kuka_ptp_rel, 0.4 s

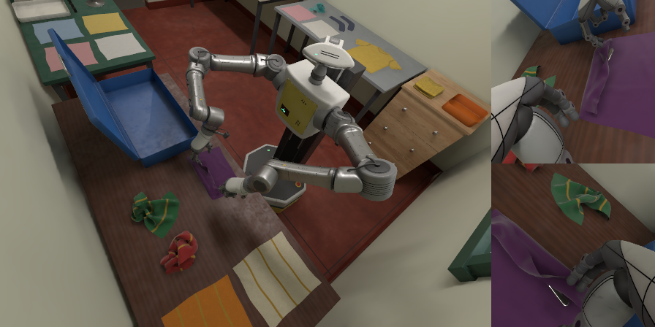R joints 83 49 -74 99 -112 75 -116, 610 -77 844, -17 -2 -98, 98 10 -17, 54, tips 13 16 134, 26 87 136, 7 86 135, -11 44 71. L joints 108 71 -113 121 91 -31 20, 610 192 893, -6 6 -100, -64 76 8, 59, tips 12 -13 134, 26 -88 135, 7 -89 135, -11 -43 71. Torso joints 580. Base. Camera 905 474 1776, -40 -36 -84, -81 58 14

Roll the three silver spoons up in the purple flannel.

R: PTP_REL {A1 1.53, A2 -3.05, A3 -0.15, A4 -0.56, A5 -3.35, A6 1.89, A7 6.16}
R: GRIP(41.1)
R: SET_thumb({thumb_x 1.5, thumb_y 2.7, thumb_z 0.1})
R: SET_index({index_x 0.0, index_y -6.6, index_z 0.0})
R: SET_middle({middle_x 0.0, middle_y -4.9, middle_z 0.2})
R: SET_ring({ring_x 0.0, ring_y -0.8, ring_z 0.1})
L: GRIP(59.4)
